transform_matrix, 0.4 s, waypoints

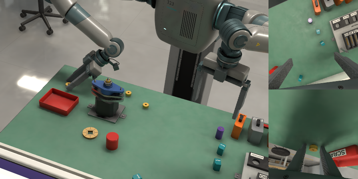R 551 -271 17, 46 -54 -71, 76 65 0, 42. L 582 371 265, 0 0 -100, 0 100 0, 128. Camera 1545 633 1051, -68 -40 -62, -56 83 8
right matrix: -0.459 0.757 0.464 0.551 0.535 0.653 -0.536 -0.271 -0.709 0.002 -0.706 0.017; gripper: 0.042
left matrix: -1.000 -0.001 0.004 0.582 -0.001 1.000 -0.003 0.371 -0.004 -0.003 -1.000 0.265; gripper: 0.128

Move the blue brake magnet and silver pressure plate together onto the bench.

right matrix: -0.482 0.757 0.440 0.552 0.553 0.653 -0.517 -0.272 -0.679 -0.006 -0.734 0.028
left matrix: -1.000 -0.001 -0.002 0.582 -0.001 1.000 0.000 0.371 0.002 0.000 -1.000 0.265
